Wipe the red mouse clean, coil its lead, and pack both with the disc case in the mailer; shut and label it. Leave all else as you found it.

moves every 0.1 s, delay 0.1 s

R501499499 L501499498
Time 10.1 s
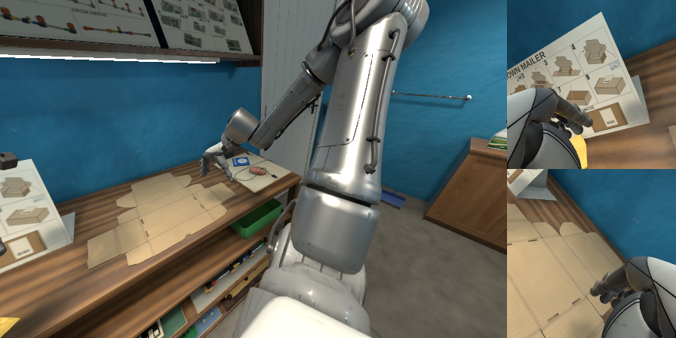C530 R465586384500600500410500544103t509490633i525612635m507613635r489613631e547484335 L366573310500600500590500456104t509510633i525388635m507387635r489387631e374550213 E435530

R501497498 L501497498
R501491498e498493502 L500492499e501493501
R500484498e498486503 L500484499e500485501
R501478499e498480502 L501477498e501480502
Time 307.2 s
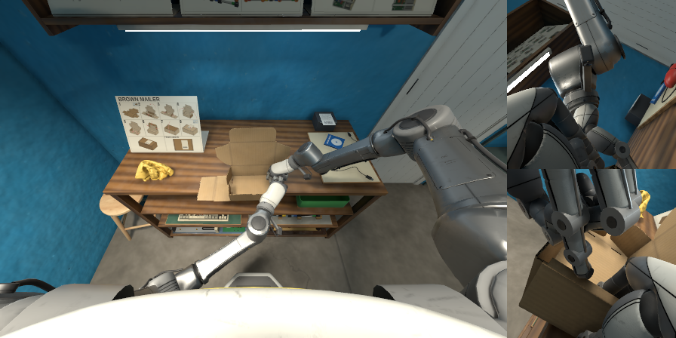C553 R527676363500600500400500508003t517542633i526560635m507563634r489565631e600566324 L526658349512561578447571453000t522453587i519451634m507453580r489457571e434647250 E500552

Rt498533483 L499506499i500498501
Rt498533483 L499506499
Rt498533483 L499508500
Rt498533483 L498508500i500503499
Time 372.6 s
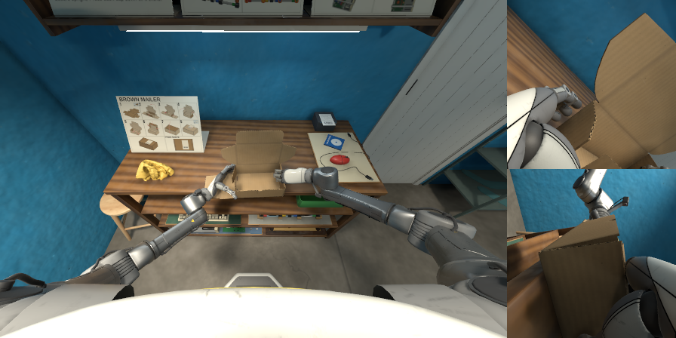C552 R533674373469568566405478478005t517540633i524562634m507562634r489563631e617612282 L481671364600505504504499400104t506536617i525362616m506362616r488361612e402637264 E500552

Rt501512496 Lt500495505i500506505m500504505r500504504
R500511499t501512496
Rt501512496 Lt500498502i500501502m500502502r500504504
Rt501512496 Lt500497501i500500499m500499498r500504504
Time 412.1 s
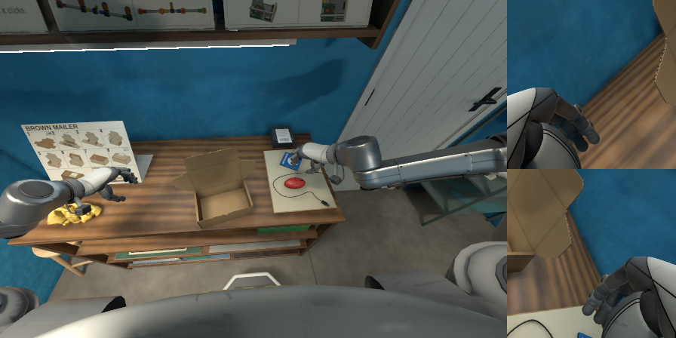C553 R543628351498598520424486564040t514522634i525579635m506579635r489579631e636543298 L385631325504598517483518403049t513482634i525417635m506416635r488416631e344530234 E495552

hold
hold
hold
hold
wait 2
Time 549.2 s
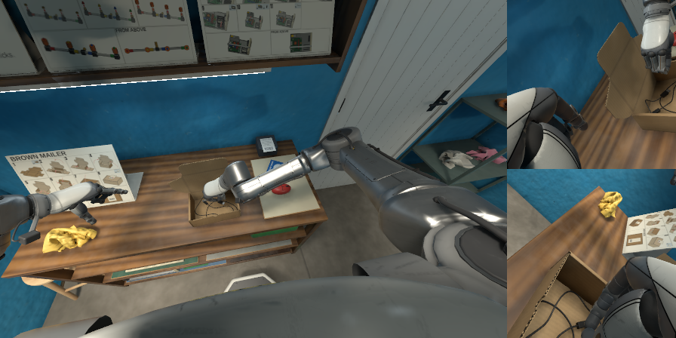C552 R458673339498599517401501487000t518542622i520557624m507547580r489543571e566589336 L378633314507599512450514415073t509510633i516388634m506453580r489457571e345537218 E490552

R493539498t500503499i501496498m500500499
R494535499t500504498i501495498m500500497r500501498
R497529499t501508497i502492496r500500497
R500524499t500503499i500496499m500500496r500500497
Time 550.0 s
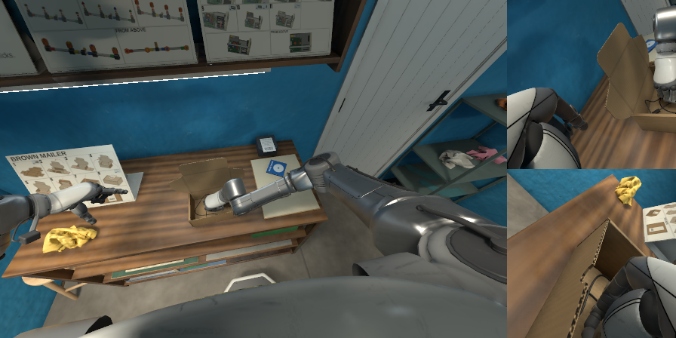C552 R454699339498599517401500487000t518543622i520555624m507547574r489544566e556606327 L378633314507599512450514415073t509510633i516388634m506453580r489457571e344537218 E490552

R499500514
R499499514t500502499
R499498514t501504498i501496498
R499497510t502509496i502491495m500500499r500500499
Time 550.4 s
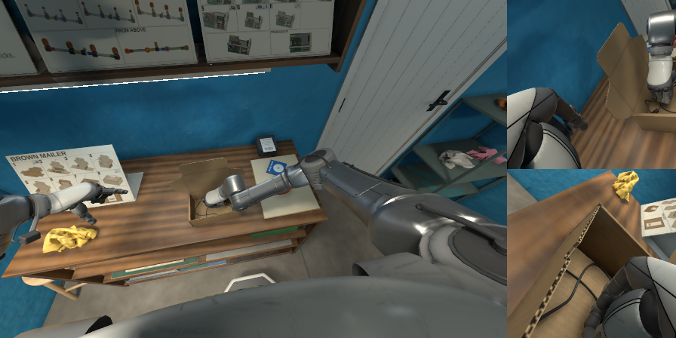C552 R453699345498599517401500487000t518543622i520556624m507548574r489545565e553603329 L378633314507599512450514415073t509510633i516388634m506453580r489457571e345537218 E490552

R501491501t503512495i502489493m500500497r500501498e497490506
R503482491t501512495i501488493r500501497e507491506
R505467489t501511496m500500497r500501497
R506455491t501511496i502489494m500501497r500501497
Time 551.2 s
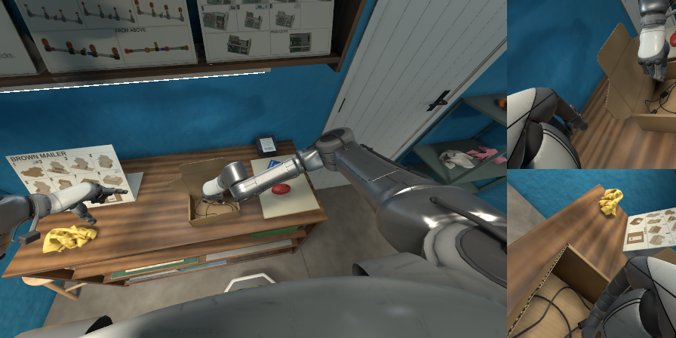C552 R456674343497598517401500487000t519544622i520555623m507549567r489547560e562590336 L378633314507599512450514415073t509510633i516388634m506453580r489457571e344537218 E490552

R539475507m500499504r500498504
R546480511i501498499m500499504r500498504
R549483511i501498499m500500503r500499503
R548482512
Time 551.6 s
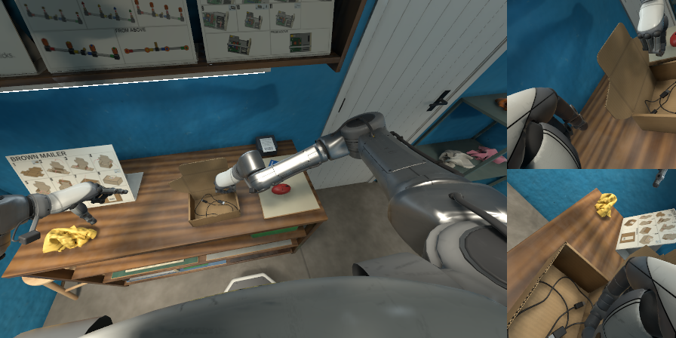C552 R473664346497598517401500487000t518543622i520556624m507548571r489545563e576579338 L378633314507599512450514415073t509510633i516388634m506453580r489457571e344537218 E490552

R548482512m500500502
R548483512
R548483512e528458496
R546484510
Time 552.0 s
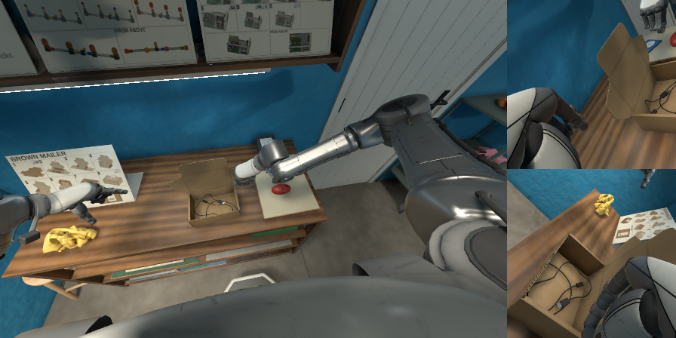C552 R492656351497598517401500487000t518543622i520556624m507548573r489545565e593566336 L377633314507599512450514415073t509510633i516388634m506453580r489457571e344537218 E490552

R530489506
R512496502
hold
hold
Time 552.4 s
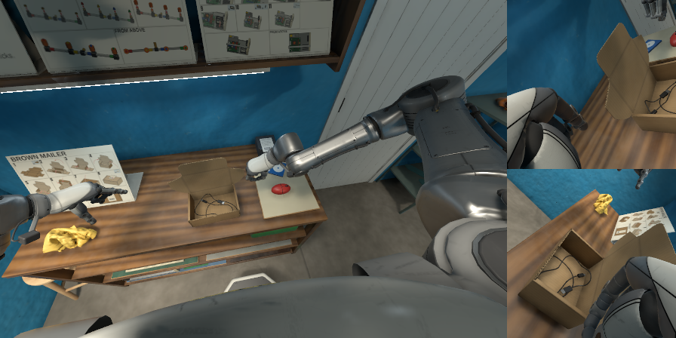C552 R502653354497598517401500487000t518543622i520556624m507548573r489545565e600555334 L377633314507599512450514415073t509510633i516388634m506453580r489457571e344537218 E490552

hold
Rr500500501
hold
Rt500501500
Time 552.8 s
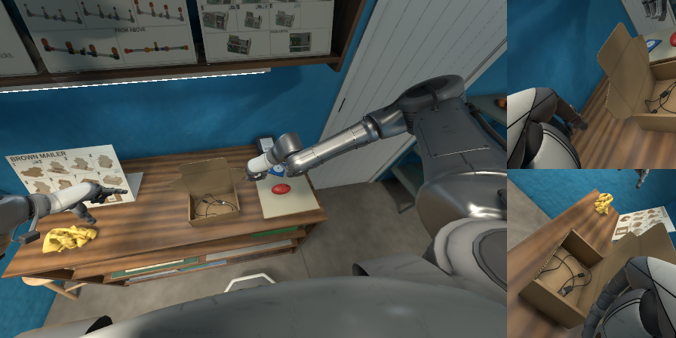C552 R502653354498599517401500487000t518543622i520556624m507548573r489545565e600555334 L377633314507599512450514415073t509510633i516388634m506453580r489457571e344537218 E490552

hold
hold
Rt500502499
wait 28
R518503509
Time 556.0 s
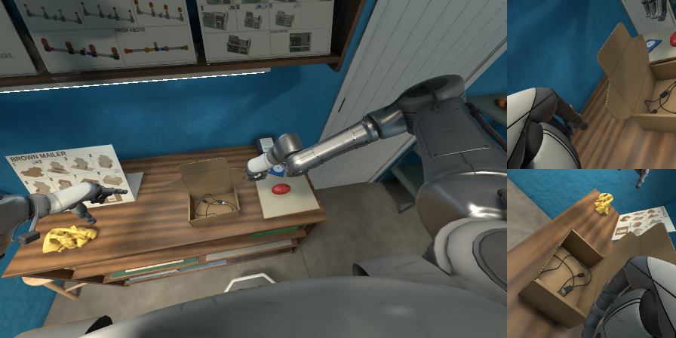C552 R502653354498599517401500487000t518543622i520556624m507548573r489545566e600555334 L377633314507599512450514415073t509510633i516388634m506453580r489457571e344537218 E490552

R536507519
R544509524
R543510525
R537511529499503500500t499494501i499506501m499500502r500500501
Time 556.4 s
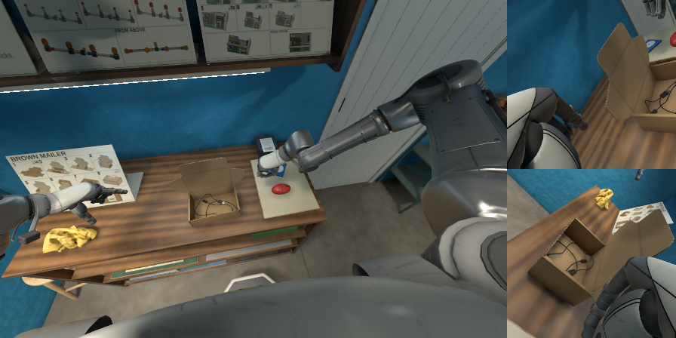C552 R516656362497599517401499487000t518543622i520556624m507548573r489545566e601548334 L377633314507599512450514415073t509510633i516388634m506453580r489457571e344537218 E490552

R530512534497508500500t497481503i497521503m499499505r500499504
R521514540495513499500t496475503i496529503m500500506r500499505
R515516546494517499500t496478502i497524502m500499504r500499504e463504515
R512517549494518500500m500500502e470519512
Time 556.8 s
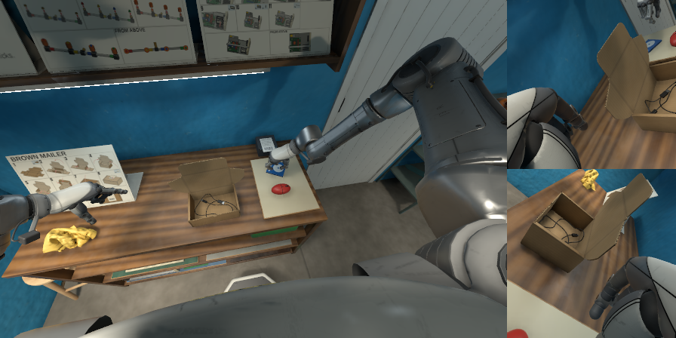C552 R528662377499599511400499501023t515523625i517579627m507547579r489544570e591540338 L377633314507599512450514415073t509510633i516388634m506453580r489457571e344537218 E490552

R512518548494519500500r500500501e477529509
R512519548494520500500e479535506
R512518544495518500500e481538504
R507510527497511501500i500499500e487527502
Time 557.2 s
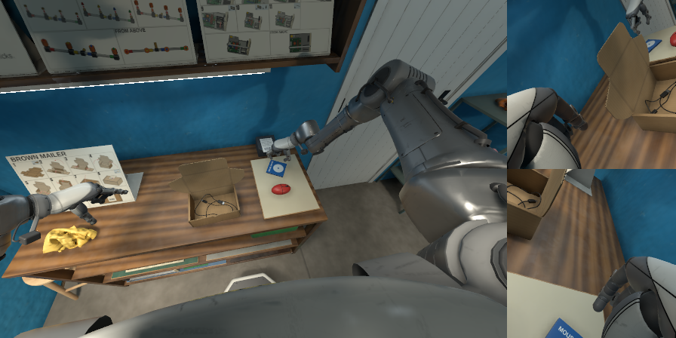C552 R533670398500600501404500528035t514515625i516587627m507547580r489543571e580550342 L377633314507599512450514415073t509510633i516388634m506453580r489457571e344537218 E490552

R503504508t500501500e495512500
R501500499501502500500e502505499
hold
hold
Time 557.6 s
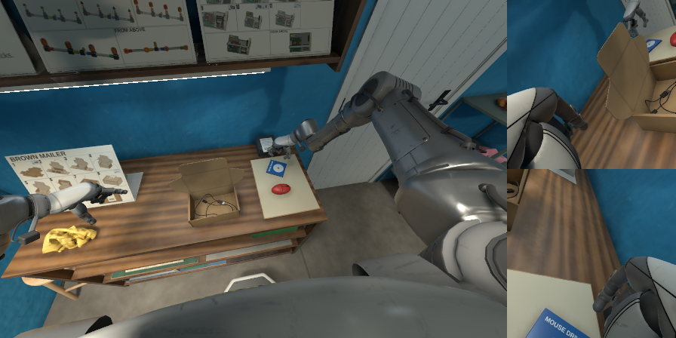C552 R534672403500600499406500535034t514516625i516586627m507547580r489543571e578556343 L377633314507599512450514415073t509510633i516388634m506453580r489457571e344537218 E490552

hold
Rt500499501i500501500m500500501
Rt498491505i500513500m499503510r500500504
Rt495473506i503533497m498521531r499505522
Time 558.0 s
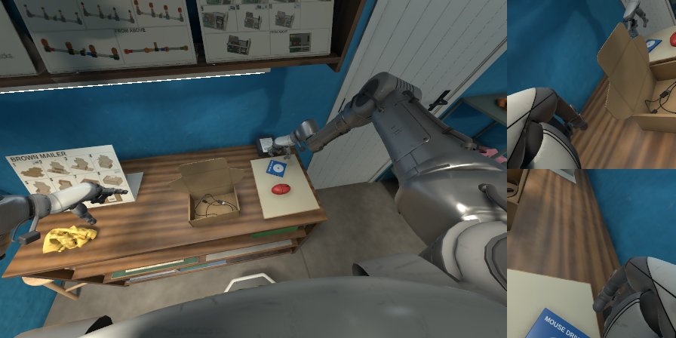C552 R534672403500600499406500535035t514515626i516587627m507547581r489543571e578556342 L377633314507599512450514415073t509510633i516388634m506453580r489457571e344537218 E490552

Rt493457497i506544489m499561539r497538547
Rt494456485i507537488m500585523r497584539
Ri506525488m502568504r499587516
Rr503557493
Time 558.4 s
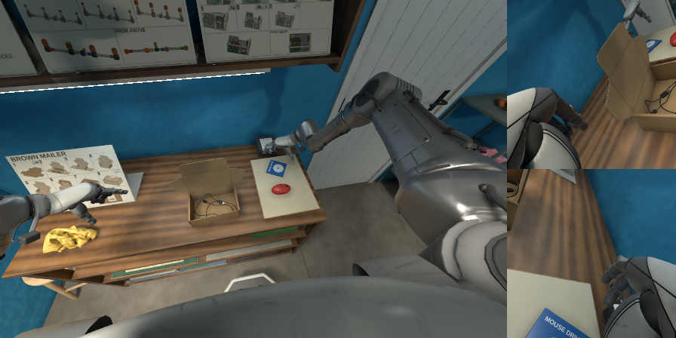C552 R534672403500600500406500535103t507476626i522634617m505617622r486600623e578556342 L377633314507599512450514415073t509510633i516388634m506453580r489457571e344537218 E490552

Rm501515492r503520491
Rr502511493
Rt500497497i500501499m500506497r500508495
hold
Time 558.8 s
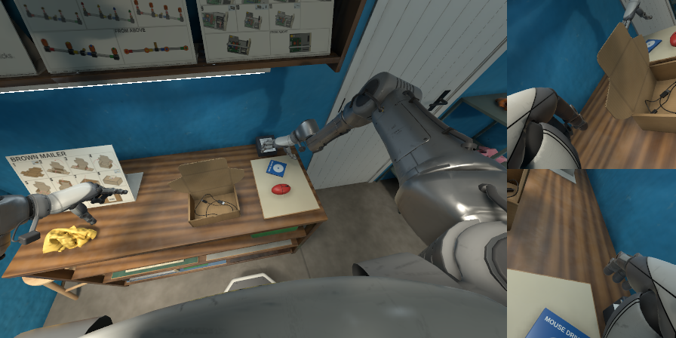C552 R534672403500600500406500535103t506462616i525642612m507642612r489640610e578556342 L377633314507599512450514415073t509510633i516388634m506453580r489457571e344537218 E490552

Rt500499499
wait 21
R501501499m500499500
R500513499t500502501i500496504m500496504r500496504e497518498
R500525498t501506504i500492507m500492507r500493507e499533496
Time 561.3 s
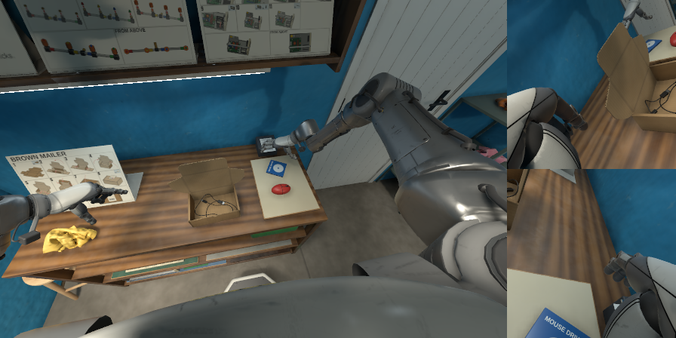C552 R534673403500600500406500535103t506461614i525643612m507642613r489643608e578556343 L377633314507599512450514415073t509510633i516388634m506453580r489457571e344537218 E490552

R501531498t501508508i500490510m500490510r500490509e498540494
R501530499t501511510i500489510m500489510r500489509e497541492
R501526499t501510507i500494505m500495504r500494505e496538491
R501524498t500504502r500494505e494535491
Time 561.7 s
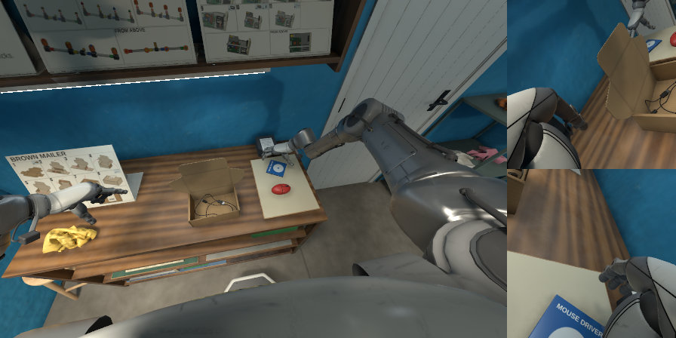C552 R534685403500600499406501535103t507471624i525631623m507631624r489631619e578570340 L377633314507599512450514415073t509510633i516388634m506453580r489457571e344537218 E490552

R501520498t500497498i500498501m500498501r500500501e494532491
R500517498t500500501i500496503m500496503r500497502e494529491
R501510499t500502501r500498502
hold
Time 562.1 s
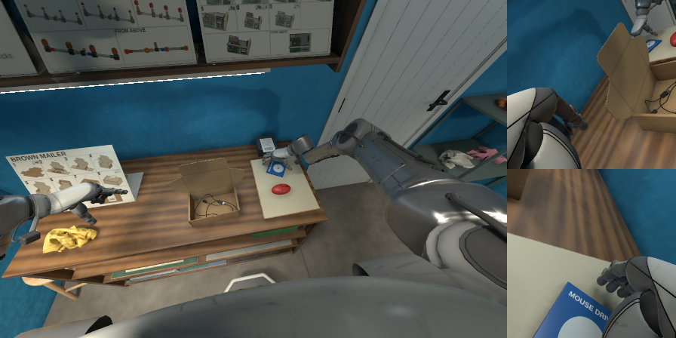C552 R533694403500600499406500535103t507473625i525627625m507627626r489628622e576583337 L377633314507599512450514415073t509510633i516388634m506453580r489457571e344537218 E490552

Rt500502500m500499501r500499501
Rt499501500i500497501m500498501r500497502
Rt499506503i500494503m500496502r500493504
Rt500503501i500498502m500498502r500496502
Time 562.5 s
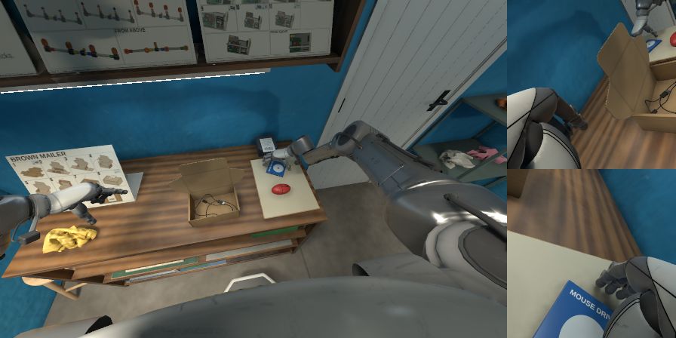C552 R533694403500600500406500535103t507476626i525624627m507625627r489625624e576584336 L377633314507599512450514415073t509510633i516388634m506453580r489457571e344537218 E490552

Rt501506502i500497503m500495504r500495503
Rt501507503i500495504m500493505r500494504
Rt501508505i500490506m500490506r500491505
Ri500489505m500489504r500489503
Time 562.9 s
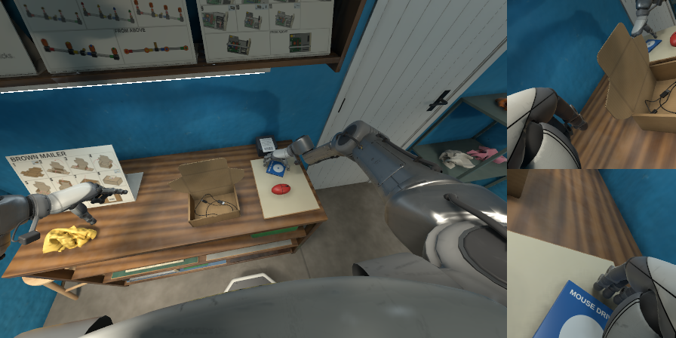C552 R533694403500600500406500535103t508483630i525619631m507620632r489618629e576584336 L377633314507599512450514415073t509510633i516388634m506453580r489457571e344537218 E490552

Ri500488503m500487503r500489501
Rt501504502i500495501m500492501r500496500
Rt501505502i500497500m500495501r500497500
Rt501505501i500498500
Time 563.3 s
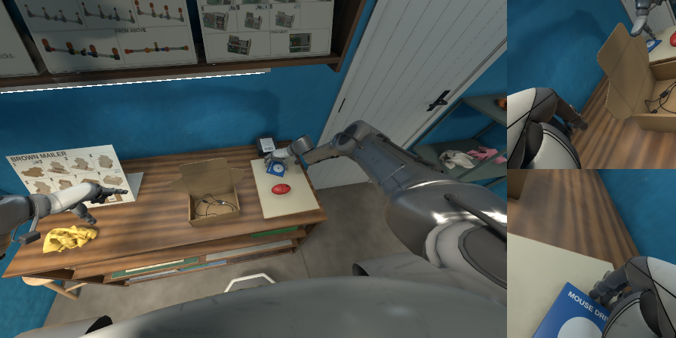C552 R533694403499600500406499535103t509489633i524607636m507613634r489607631e576584336 L377633314507599512450514415073t509510633i516388634m506453580r489457571e344537218 E490552

Rt501504501
Rt500498500i501500500
hold
hold
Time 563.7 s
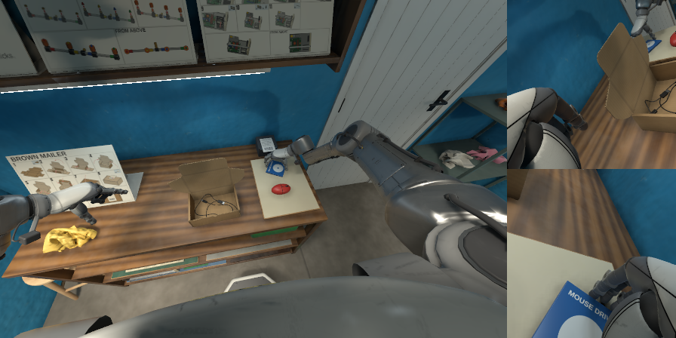C552 R533694403499600500406499535103t509490633i525606635m507613635r489606631e576584336 L377633314507599512450514415073t509510633i516388634m506453580r489457571e344537218 E490552

Rm500501500
Rt500506502i499497501m500499500
Rt500512503i499493501m500498500
Rt500515503i499491501m500496501
Rt499513502r500496501
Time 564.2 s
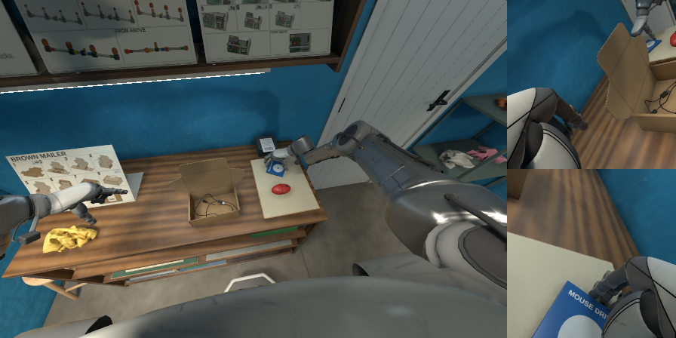C552 R533694403499600500406499535101t509492634i525606636m507614634r489606631e576584336 L377633314507599512450514415073t509510633i516388634m506453580r489457571e344537218 E490552

Rt499513502i500491501m500494501
Rt499512502i500490501
Rt499513502m499494501
Rt499513502
Rt499514502r500497500
Rt499514502m500496501
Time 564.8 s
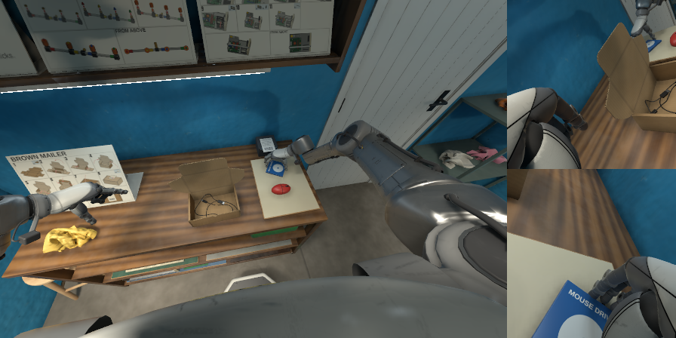C552 R533694403499600500406499535098t509493634i525605635m507612634r489606631e576584336 L377633314507599512450514415073t509510633i516388634m506453580r489457571e344537218 E490552

Rt499513502
Rt499513502r500496501
Rt499513502
Rt499513502
Rt499513502r499497500
Rt499513502
Rt498513502
Rt498513502r500496501
Rt498513502
Rt498513502
Rt498513502r500497500
R502500497t498513502
R502494497t498513502
R502485498t498513502i499490501r500496501e508489502
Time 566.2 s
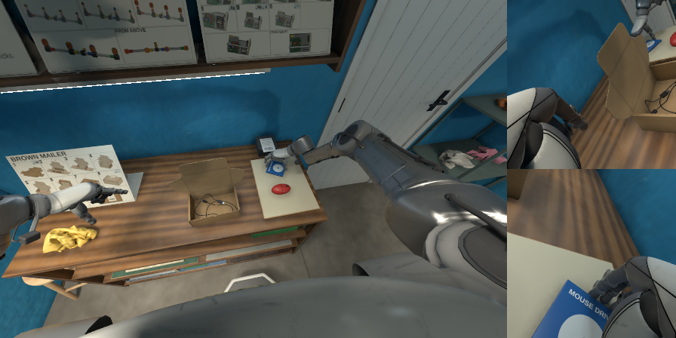C552 R533693403499600500406499535097t509494634i525605635m507610635r489606631e576584336 L377633314507599512450514415073t509510633i516388634m506453580r489457571e344537218 E490552

R502472499t498513503
R501462498t498515501i499487501m500497500r500498500
R498460494500499500500t498515501
R494465487499497500500t498515501
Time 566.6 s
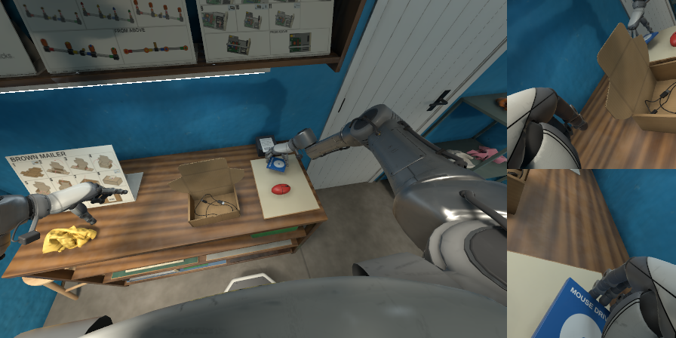C552 R533681402500600500406500535095t509494634i526605635m507607635r489602632e583574338 L377633314507599512450514415073t509510633i516388634m506453580r489457571e344537218 E490552

R486474472499492500500t498515502m500499500r500499500
R479483459499488500500t498515502
R475488451499485501500t498514502i498489501
R474489448499484501500t498514502r500499500
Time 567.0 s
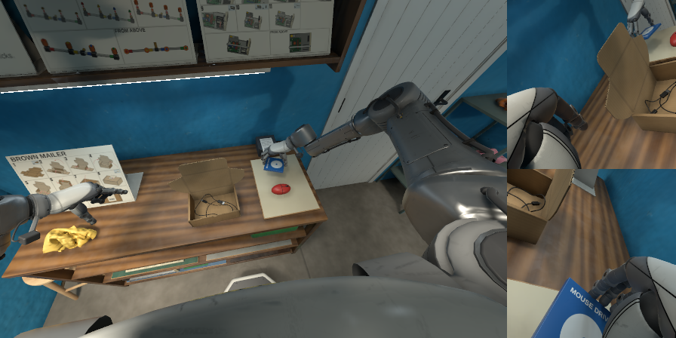C552 R526672390501600500403501523095t509494634i526604635m507607635r489602631e589560339 L377633314507599512450514415073t509510633i516388634m506453580r489457571e344537218 E490552

R473489447499485501500t498514502
R472489447499485500500t498514502
R473490447499485500500t498515502i499488501r500499500
R472490448499484500500t498515502
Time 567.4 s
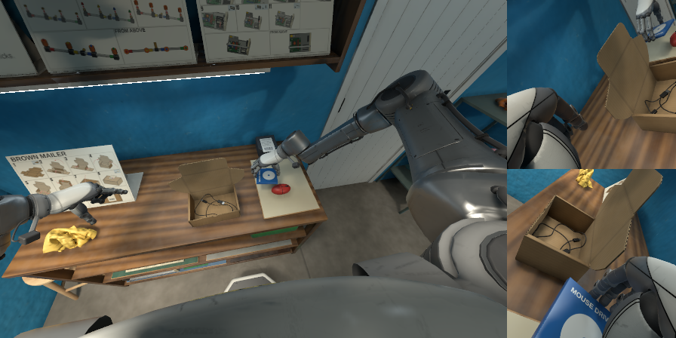C552 R514667368501600500400501500095t509494634i525605635m507607635r489601631e590554339 L377633314507599512450514415073t509510633i516388634m506453580r489457571e344537218 E490552

R471491450499484501500t498515502
R468492455499486501500t497515502i499488502
R462497466499491500500t497514502
R455500478t497514502
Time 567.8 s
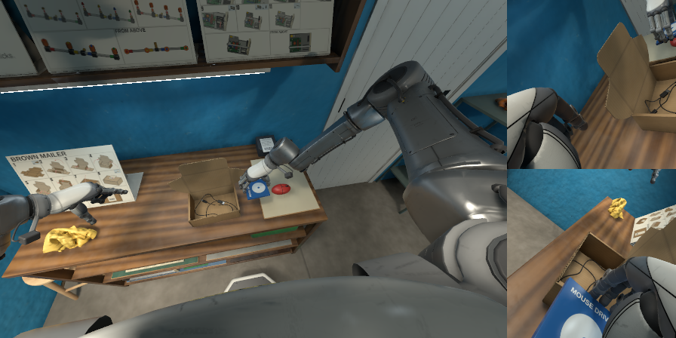C552 R500664348500600500402500480095t509494634i525605635m507607635r489601631e584551341 L377633314507599512450514415073t509510633i516388634m506453580r489457571e344537218 E490552

R450503486t497515502i499487501
R448503490t497515502
R447504492t497515502
R447504492t497515502
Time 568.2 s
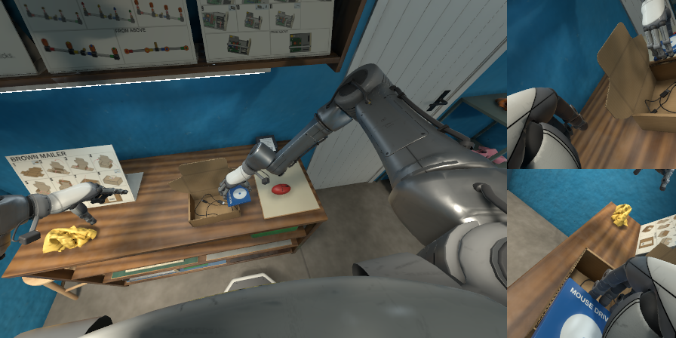C552 R478665343501600499402501478095t509494634i526604635m507607635r489601631e566553345 L377633314507599512450514415073t509510633i516388634m506453580r489457571e344537218 E490552

R448504492t497515502
R450505492t497515502
R462514495t497515502
R477523498t497515502
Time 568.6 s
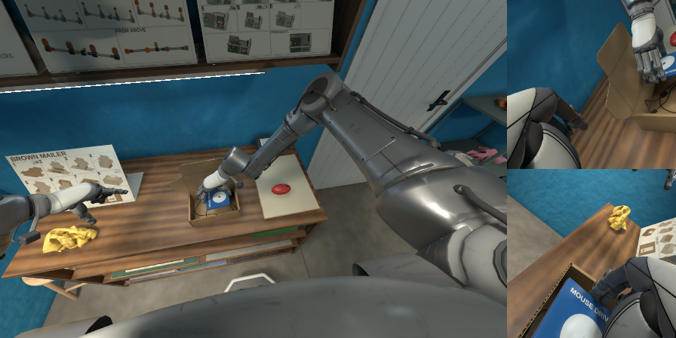C552 R456668340501600499402501478095t509494634i526604635m507607635r489601631e545557345 L378633314507599512450514415073t509510633i516388634m506453580r489457571e345537218 E490552

R490532500t497515502
R499537501t497515502
R502537501t497515502
R502533500t497515502
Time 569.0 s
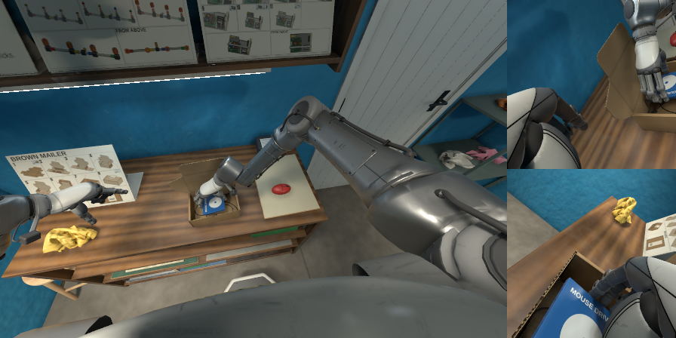C552 R452683341501600499402500478095t509493634i526604635m507607635r489601631e538570342 L378633314507599512450514415073t509510633i516388634m506453580r489457571e345537218 E490552

R501527500t497515502
R501520499t497515502
R502511499t496515502
Rt496515502r501500500
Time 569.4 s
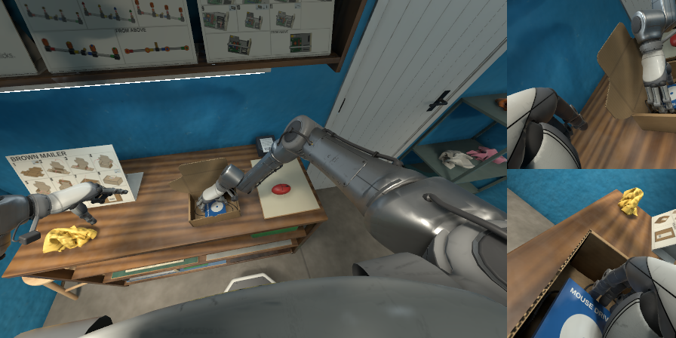C552 R452694341500600499402500478095t509493634i526604635m507607635r489601631e536581338 L378633314507599512450514415073t509510633i516388634m506453580r489457571e345537218 E490552

Rt496515502r501501500
Rt496515502
Rt496515502
Rt496515502r500499500
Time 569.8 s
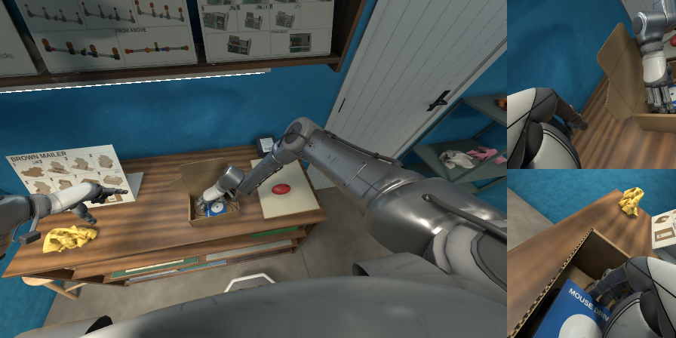C552 R452694341500600500402500478095t509493634i526604635m507607635r490602631e537582338 L378633314507599512450514415073t509510633i516388634m506453580r489457571e345537218 E490552

Rt496515502i498487502
Rt496515502
Rt496515502r500501501
Rt496515502i498487501
Rt498507501i499493501
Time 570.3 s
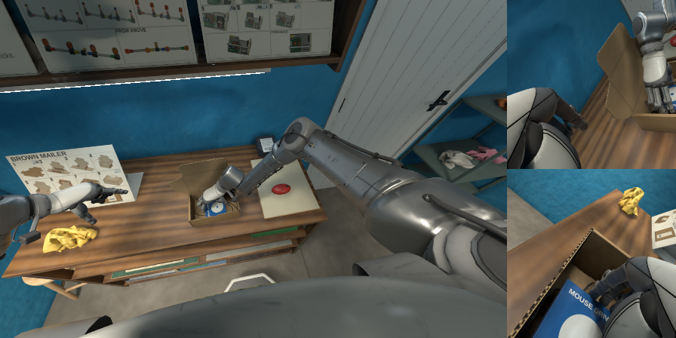C552 R452694341500600500402500478095t509494634i526604636m507607635r489601631e537582338 L378633314507599512450514415073t509510633i516388634m506453580r489457571e345537218 E490552

Rt500499500i500499500m500499500r500500499
Ri500501500m500501500
Rr500501499
Rt500501500i500501500m500502500r500502500
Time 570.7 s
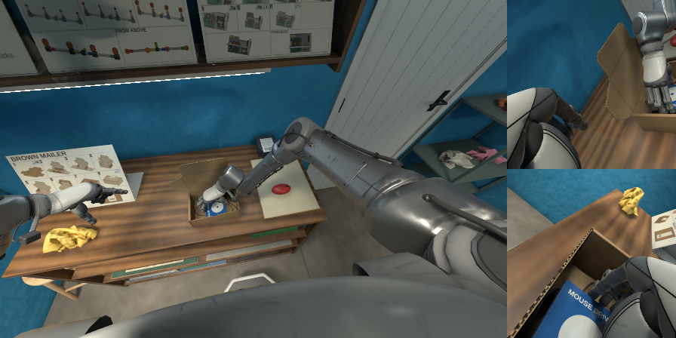C552 R452694341500600500402500478098t509491633i526605635m507607635r489601630e537582338 L378633314507599512450514415073t509510633i516388634m506453580r489457571e345537218 E490552

Rt500499500i500501500m500502500r500502500
R501499499t499495498i500504500m500506499r500505500
Rt499492496i500510497m500509498r500511501
Rt499493496i499510496m500509497r500513498
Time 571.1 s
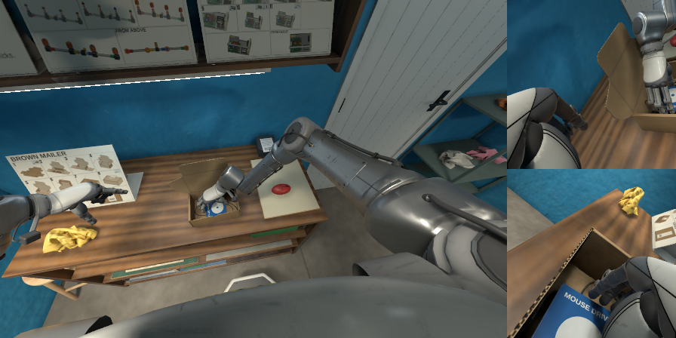C552 R452694341500600500402500478102t509490633i526608635m507610635r489604630e537582337 L378633314507599512450514415073t509510633i516388634m506453580r489457571e345537218 E490552

Rt500496498m500505498r500511497
hold
hold
Ri500501500
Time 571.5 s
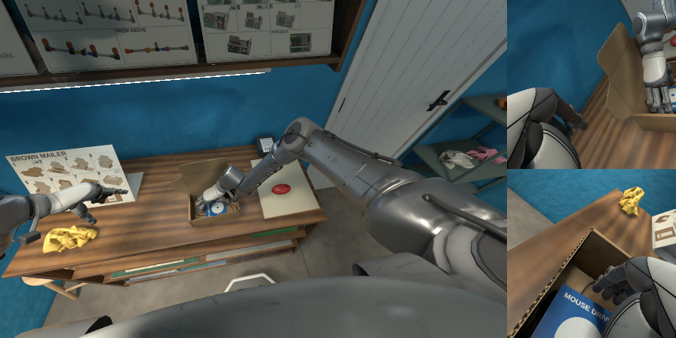C552 R452694341500600500402500478103t508484630i525617631m507618632r489619628e537582337 L378633314507599512450514415073t509510633i516388634m506453580r489457571e345537218 E490552

Rr499500500
hold
hold
R501489499
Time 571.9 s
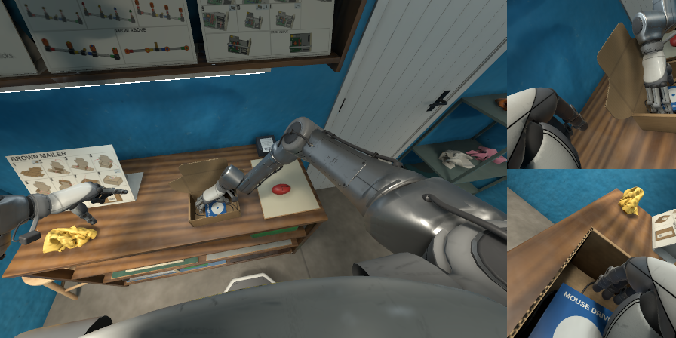C552 R452694341500600500402500478103t508484630i525618631m507618632r489619628e536582337 L378633314507599512450514415073t509510633i516388634m506453580r489457571e345537218 E490552

R501470498
R502456497
R503453497
R511457497500503500500
